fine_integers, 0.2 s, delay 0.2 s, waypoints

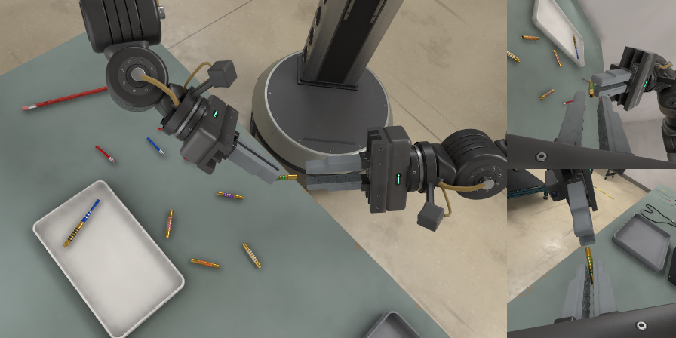R 642 -312 136, 33 86 -39, 84 -8 53, 6. L 644 -248 141, 6 -97 -25, -54 -24 81, 16. Camera 875 -381 636, -42 9 -90, -4 99 11
64206,-31204,13632,-14618,-18818,-15090,608,64439,-24823,14092,17833,-4775,4555,1562

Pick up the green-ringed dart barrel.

64246,-31311,13599,-14813,-18733,-15030,11,64425,-24858,14108,17844,-4781,4543,1562
